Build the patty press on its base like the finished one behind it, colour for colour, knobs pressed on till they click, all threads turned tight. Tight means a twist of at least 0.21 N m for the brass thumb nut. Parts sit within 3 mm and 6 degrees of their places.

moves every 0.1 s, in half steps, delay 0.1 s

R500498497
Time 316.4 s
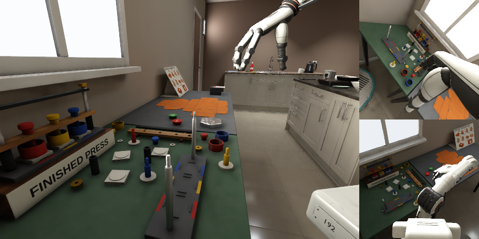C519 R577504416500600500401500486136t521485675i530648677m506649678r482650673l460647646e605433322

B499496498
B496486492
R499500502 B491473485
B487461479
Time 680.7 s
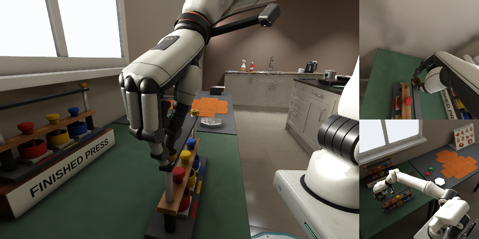C519 R494534315499600500430499429001t506552677i536585678m509563598r486559588l469557579e617460357

Rt512504498i492494497
Rt512506498i493493497
Rt510507498i494492498
Rt509508498i497492498
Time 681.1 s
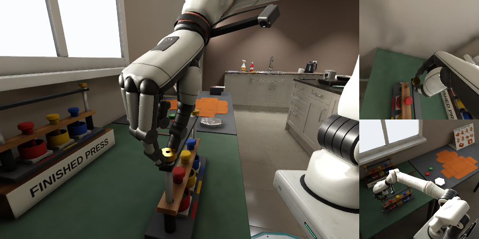C519 R494534315499600500430499429007t514547677i527589678m509563598r486559588l469557579e617460357

Rt504498500i498502500
Rt502496500i500505500
Rt499496500i501505500
Rt493499500i507502500
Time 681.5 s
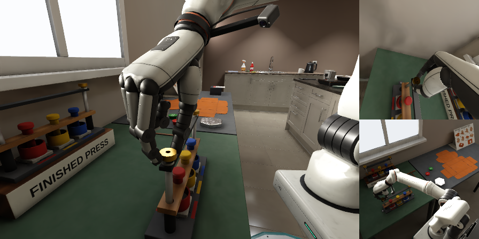C519 R494534316499600500430499429012t520543677i522591678m509563598r486559588l469557579e617460357

Rt485503500i513497500
Rt482508500i516492500
Rt487510499i512491499
Rt496510499i504491499
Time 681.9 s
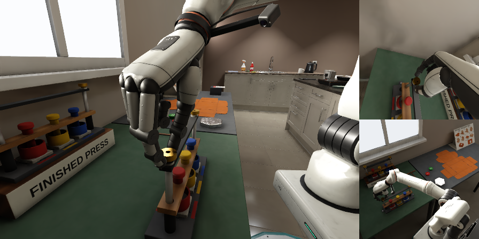C519 R494534315499600500430499429011t506544677i535591678m509563598r486559588l469557579e617460357

Rt504510499i497491499
Rt508509499i495491498
Rt508505500i495493499
Rt508503500i496495498
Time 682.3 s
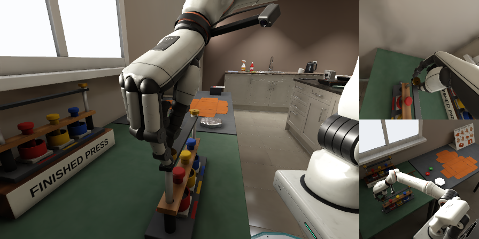C519 R494534315499600500430499429000t503554677i539583678m509563598r486559588l469557579e617460357

Rt508503500i495495498
Rt510503499i494496497
Rt511503498i493496497
Rt512504498i492495497
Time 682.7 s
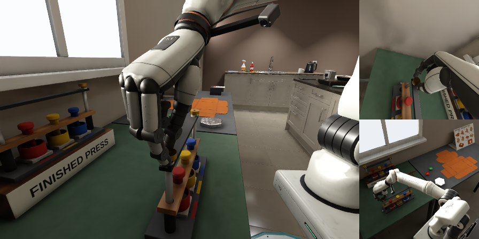C519 R494534315499600500430499429001t506552677i535585678m509563598r486559588l469557579e617460357

Rt513505498i493494498
Rt512507498i493493498
Rt511508498
Rt505499500i497501500
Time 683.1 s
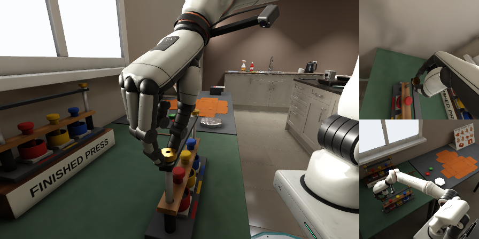C519 R494534316499600500430499429009t516546677i525589678m509563598r486559588l469557579e617460357

Rt503496500i499504500
Rt501496500i500505500
R502500500t496498500i504503500
Rt488502500i511499500
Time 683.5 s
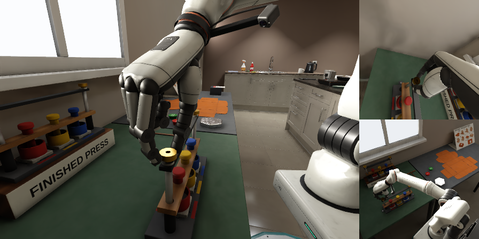C519 R494534315499600500430499429014t520542677i522593678m509563598r486559588l469557579e617460357

Rt483506500i516494500
Rt485509500i515491500
Rt493509499i508491499
Rt502510499i500491499
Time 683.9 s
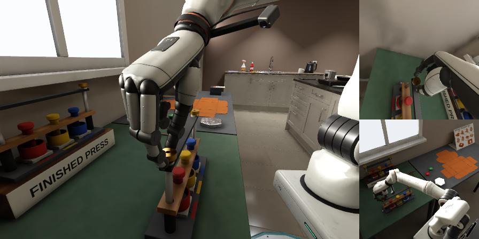C519 R494534315499600500430499429008t503546677i538589678m509563598r486559588l469557579e617460357

Rt507510499i495491498
Rt508506500i494492498
R502498502i495493498
Rt508504500i495494498
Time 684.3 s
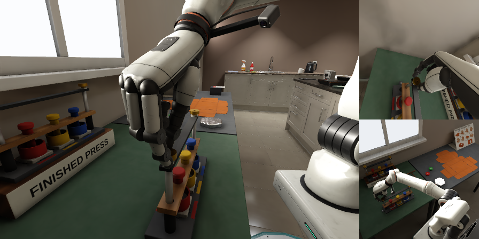C519 R494534315499600500430499429000t504554677i539583678m509563598r486559588l469557579e617460357

Rt509503499i494495498
Rt511503498i493495497
Rt512503498i492495497
Rt512504498i492494497
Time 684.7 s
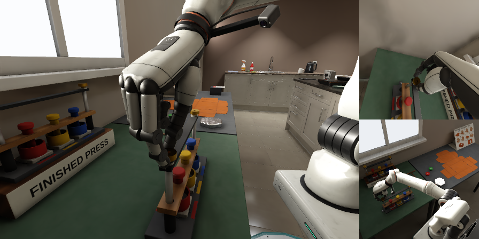C519 R494534315499600500430499429003t507550677i534587678m509563598r486559588l469557579e617460357

Rt512506498i493493497
Rt510507498i494492498
Rt505499500i496500500
Rt503498500i498503500
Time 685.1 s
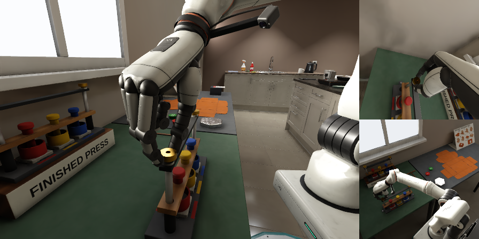C519 R494535315499600500430499429009t518546677i523590678m509563598r486559588l469557579e617460357

Rt502496500i500505500
Rt499497500i503503500
Rt491499500i508501500
Rt484504500i514495500
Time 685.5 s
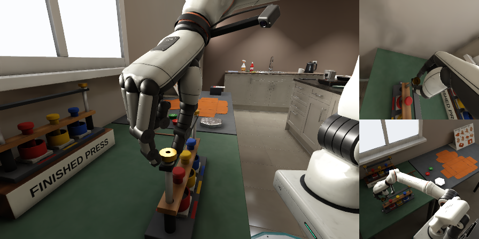C519 R494534315499600500430499429014t520542677i522593678m509563598r486559588l469557579e617460357

Rt483509500i516492500
Rt489510499i511491499
Rt498510499i503492499
Rt505510499i496491498
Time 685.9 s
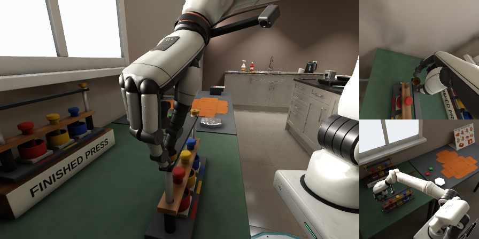C519 R494534315499600500430499429005t502549677i540587678m509563598r486559588l469557579e617460357

Rt508509499i494491498
Rt507504500i495494499
Rt508503500
Rt509503500i495495498
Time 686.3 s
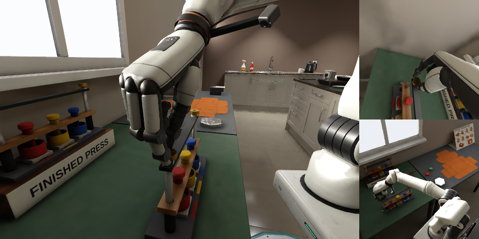C519 R494534315499600500430499429000t504554676i538583678m509563598r486559588l469557579e617460357

Rt510503499i494496497
Rt511503498i492496497
Rt512504498i492495497
Rt513505498i493494498
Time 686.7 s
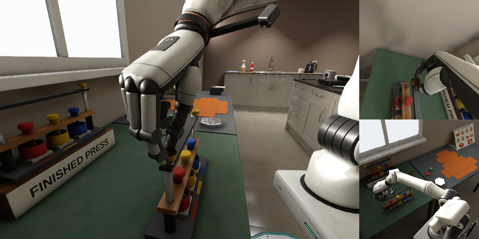C519 R494534315499600500430499429004t509550677i532587678m509563598r486559588l469557579e617460357

Rt512507498i494493498
hold
Rt504499500i497502500
Rt502496500i499505500
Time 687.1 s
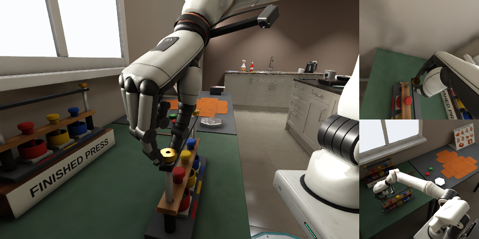C519 R494534316499600500430499429010t518545677i523589678m509563598r486559588l469557579e617460357

Rt501496500i500505500
Rt495498500i505503500
Rt487503500i512498500
Rt483508500i517493500
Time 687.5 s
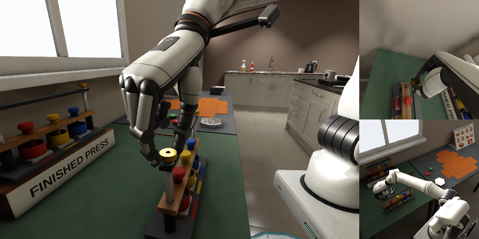C519 R494534315499600500430499429016t519541677i523594678m509563598r486559588l469557579e617460357

Rt485510499i514491499
Rt494510499i506491499
Rt503509499i498491499
Rt508509499i495490498
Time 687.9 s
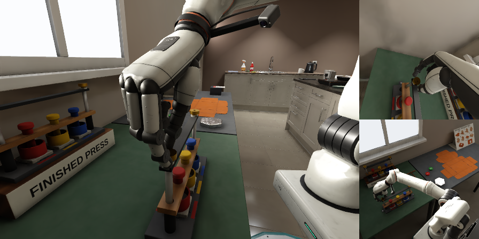C519 R494534315499600500430499429002t500551677i541585677m509563598r486559588l469557579e617460357

Rt508505500i495493498
Rt508504500
R502500502t509503500i495495498
Rt510503499i494495498
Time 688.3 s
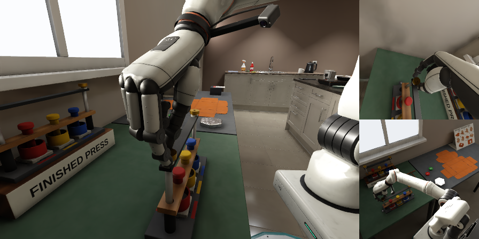C519 R494534315499600500430499429000t504553676i538583678m509563598r486559588l469557579e617460357

Rt511503499i492496498
Rt513504498i492495497
Rt513505498i492494497
Rt512506498i493493497
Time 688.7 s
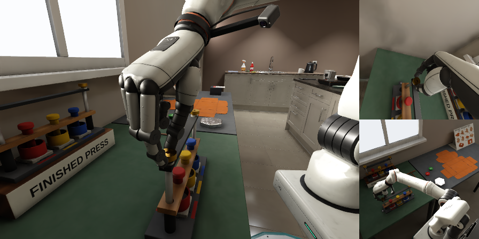C519 R494534315499600500430499429005t510549677i530588678m509563598r486559588l469557579e617460357

Rt510508498i495492498
Rt505499500i496500500
Rt503497500i499503500
Rt502495500i500504500
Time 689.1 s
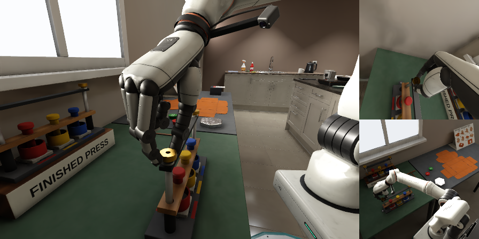C519 R494534315499600500430499429010t519545677i522590678m509563598r486559588l469557579e617460357

Rt498497500i504503500
Rt490500500i510500500
Rt483506500i515495500
Rt483510500i515491500
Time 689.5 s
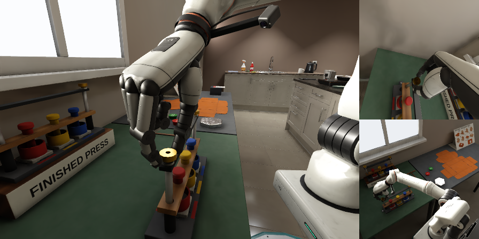C519 R494535315499600500430499429016t519541677i524594678m509563598r486559588l469557579e617460357

Rt491510499i509491499
Rt500510499i501491499
Rt506509499i495491498
Rt507508499i494491498
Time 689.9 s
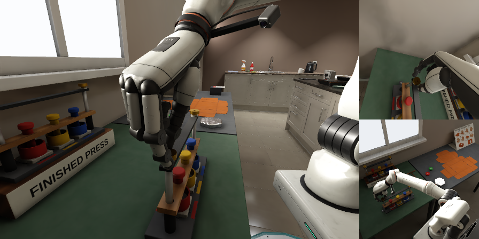C519 R494534315499600500430499429000t502552676i541584677m509563598r486559588l469557579e617460357

Rt507504500i495494498
Rt508503500i496495498
Rt509503500i495496498
Rt510503499i494496498
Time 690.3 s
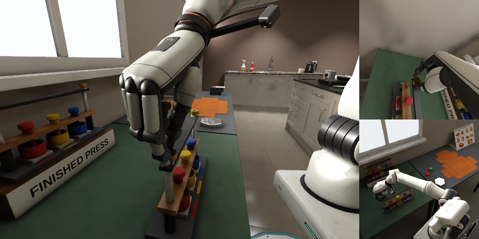C519 R494534315499600500430499429000t505553677i537584678m509563598r486559588l469557579e617460357

Rt512503498i493495497
Rt512504498i492495497
Rt512505498i492494498
Rt511507498i494493498
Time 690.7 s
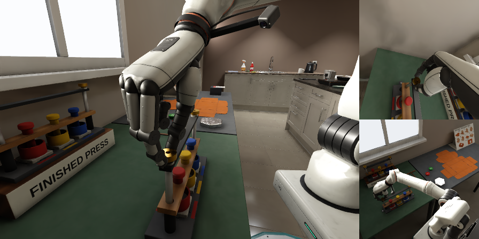C519 R494535315499600500430499429005t511548677i531588678m509563598r486559588l469557579e617460357

hold
Rt504499500i498502500
Rt502496500i499505500
Rt500496500i501505500
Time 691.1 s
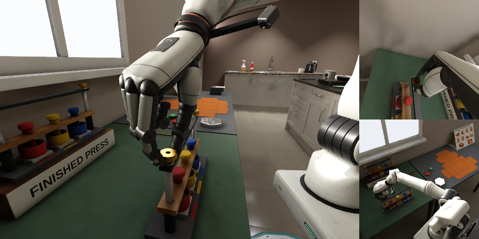C519 R494535316499600500430499429010t519545677i523589678m509563598r486559588l469557579e617460357

Rt494499500i507502500
Rt486504500i514497500
R500500502t482509500i516492500
Rt487510499i512491499
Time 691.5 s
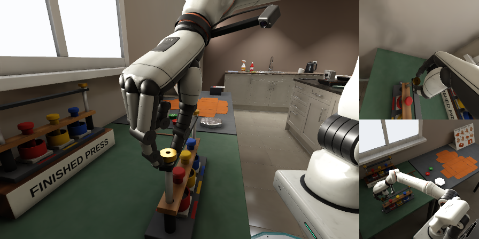C519 R494534315499600500430499429015t513542677i530593678m509563598r486559588l469557579e617460357

Rt496509499i504491499
Rt504509499i497491499
Rt508509499i494491498
Rt508505500i495494499
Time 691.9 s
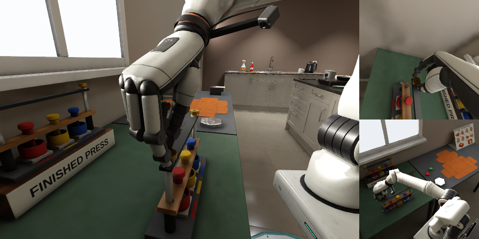C519 R494535315499600500430499429000t502553677i540583677m509563598r486559588l469557579e617460357

Rt508504500
Rt509503500i495495498
Rt510503499i494496497
Rt511503498i492496497
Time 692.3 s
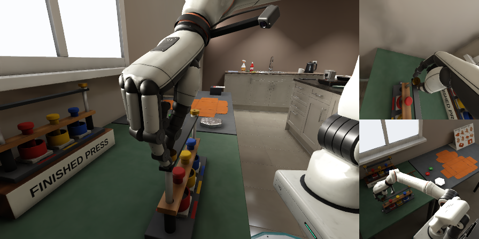C519 R494535315499600500430499429000t505552677i537584678m509563598r486559588l469557579e617460357

Rt512504498i492495497
Rt513505498i493494498
Rt512507498i494493498
Rt510508498i495492498
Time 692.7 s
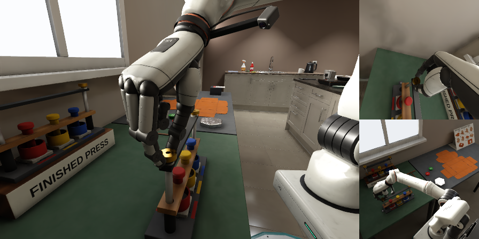C519 R494535315499600500430499429008t513547677i527589678m509563598r486559588l469557579e617460357

Rt505499500i497501500
Rt503496500i499504500
Rt501496500i500505500
Rt496497500i504503500
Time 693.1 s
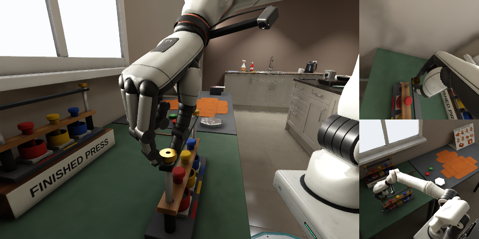C519 R494535316499600500430499429012t519544677i522591678m509563598r486559588l469557579e617460357

Rt488501500i511499500
Rt483506500i516494500
Rt485510500i515491500
Rt493510499i508491499
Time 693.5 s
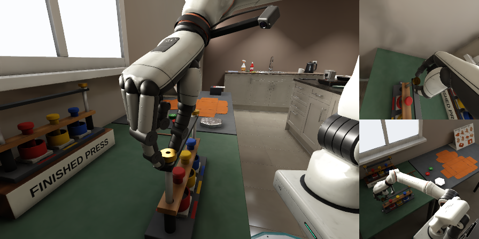C519 R494535315499600500430499429013t509543677i533592678m509563598r486559588l469557579e617460357

Rt502510499i500491498
Rt507510499i495491498
Rt508506500i494492498
Rt507504500i495494499
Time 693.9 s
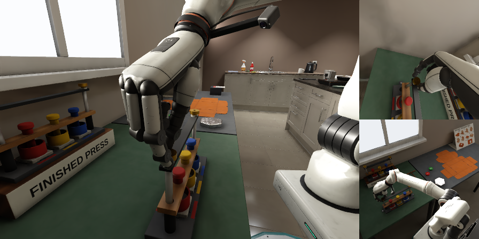C519 R494535315499600500430499429000t503554676i540583677m509563598r486559588l469557579e617460357

Rt508503500i495494498
Rt509503499i494495498
Rt510503498i493495497
Rt511504498i492495497
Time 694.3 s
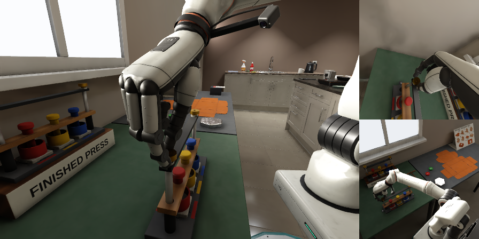C519 R494535315499600500430499429001t507551677i536586678m509563598r486559588l469557579e617460357

Rt512505498i493494497
Rt511506498i493493498
Rt510508498i495493498
Rt505500500i495501500
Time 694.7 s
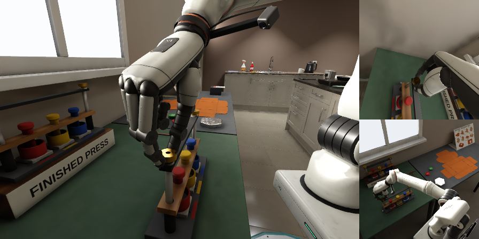C519 R494535315499600500430499429008t514547677i527589678m509563598r486559588l469557579e617460357

Rt503498500i498503500
Rt502496499i499505499
Rt499497499i502504499
Rt491499500i508501500
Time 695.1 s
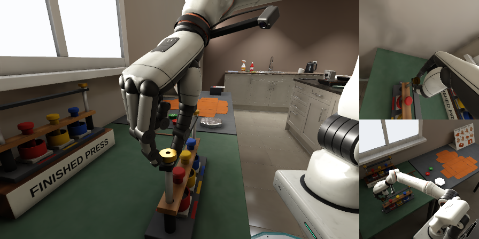C519 R494535315499600500430499429012t520544677i522591678m509563598r486559588l469557579e617460357

Rt485504500i515496500
Rt483509500i516491500
Rt489510500i511491500
Rt497510500i502491500
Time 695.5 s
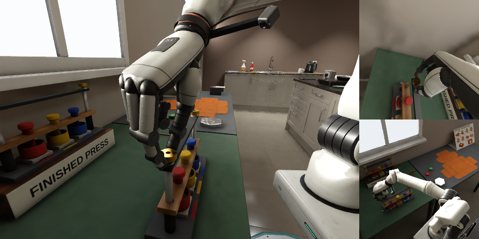C519 R494535315499600500430499429010t506545677i537590677m509563598r486559588l469557579e617460357

Rt505510499i496491498
Rt508509499i494491498
R502500502t508504500i496494499
Rt508503500i496495498
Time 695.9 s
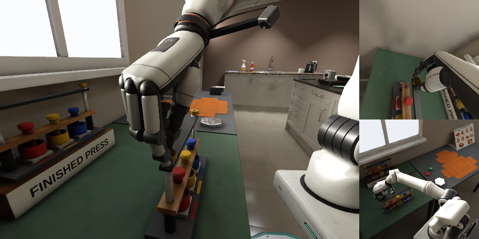C519 R494535315499600500430499429000t503555676i538583678m509563598r486559588l469557579e617460357

Rt509502500i495495498
Rt510502499i494496497
Rt512503498i493496497
Rt512504498i492495497
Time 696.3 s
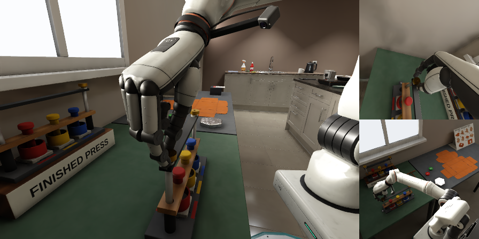C519 R494535315499600500430499429002t506551677i534585678m509563598r486559588l469557579e617460357

Rt513505498i492494498
Rt512507498i493493498
Rt510508498
Rt505499500i498502500
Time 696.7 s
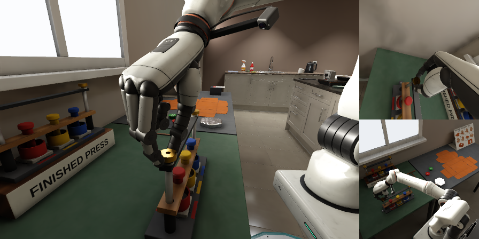C519 R494535315499600500430499429008t515546677i525589678m509563598r486559588l469557579e617460357

Rt502496500i499505500
Rt501496500i501505500
Rt495498500i506502500
Rt487502500i512498500
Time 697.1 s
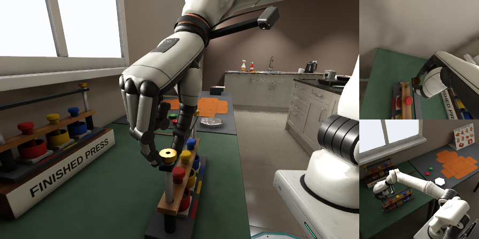C519 R494535315499600500430499429014t520542677i522593678m509563598r486559588l469557579e617460357

Rt483507500i516493500
Rt485509500i513491500
Rt494510499i506491499
Rt503510499i499491499
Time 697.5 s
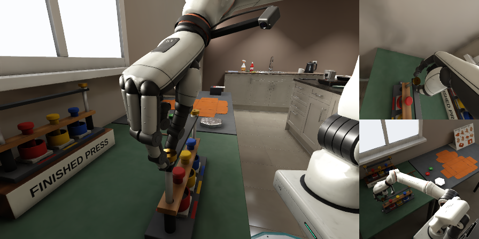C519 R494535315499600500430499429010t505545677i537590678m509563598r486559588l469557579e617460357

Rt508510499i495491498
Rt509505500
Ri495494498
Rt509503500i495494498
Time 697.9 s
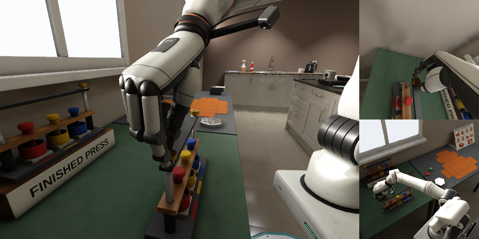C519 R494535315499600500430499429000t503554677i539583678m509563598r486559588l469557579e617460357

Rt510503499i494495497
Rt511503498i493495497
Rt512504498i492495497
Rt512504498i492494497
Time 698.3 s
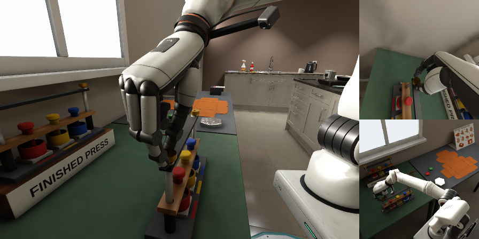C519 R494535315499600500430499429003t508550677i534587678m509563598r486559588l469557579e617460357

Rt512506498i493493498
Rt511507498i495492498
Rt506499500i496500500
Rt504497500i498503500
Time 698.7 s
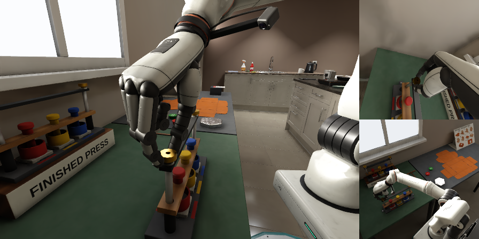C519 R494535315499600500430499429009t517546677i524590678m509563598r486559588l469557579e617460357

Rt503495500i499505500
Rt498497500i503503500
Rt490500500i510500500
Rt483506500i515495500
